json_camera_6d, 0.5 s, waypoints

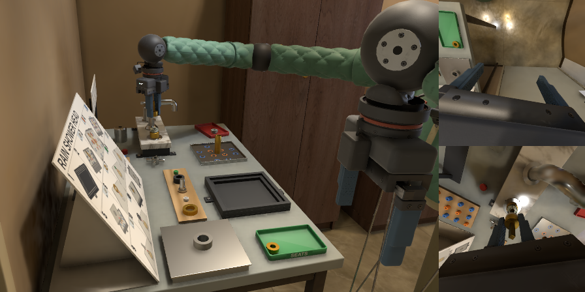R -221 -113 1172, -5 92 38, 50 -31 81, 26. L 180 93 429, -4 92 38, 9 38 -92, 110. Base. Camera 493, 5 -92 -38
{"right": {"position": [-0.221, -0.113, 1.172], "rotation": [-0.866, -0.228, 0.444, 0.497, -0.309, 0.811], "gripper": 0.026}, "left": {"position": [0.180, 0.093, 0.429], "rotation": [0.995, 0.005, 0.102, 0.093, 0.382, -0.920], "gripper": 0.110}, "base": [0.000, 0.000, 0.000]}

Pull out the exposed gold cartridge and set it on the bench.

{"right": {"position": [-0.292, -0.104, 1.194], "rotation": [-0.866, -0.230, 0.444, 0.497, -0.308, 0.811], "gripper": 0.000}, "left": {"position": [0.180, 0.093, 0.429], "rotation": [0.995, 0.006, 0.103, 0.093, 0.382, -0.920], "gripper": 0.110}, "base": [0.000, 0.000, 0.000]}
